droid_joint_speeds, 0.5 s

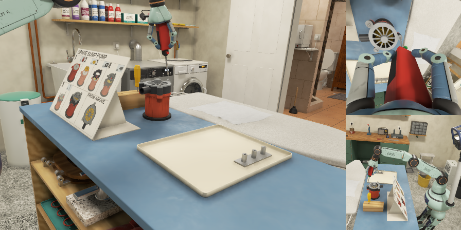R joints 0 51 26 0 82 19, 724 -6 301, 26 0 -96, 91 -33 25, 41, tips 0 -27 145, 25 14 145, -26 15 145. Torso joints 312. Base. Camera -4 -854 358, 65 70 -31, 74 -67 4

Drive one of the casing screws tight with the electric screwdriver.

[0.00, -0.02, 0.06, 0.00, -0.05, 0.00, 0.81, 0.000, 0.000, 0.000, 0.000, 0.000, 0.000, 0.000, 0.000, 0.000, 0.000, 0.000, 0.000, 0.000]
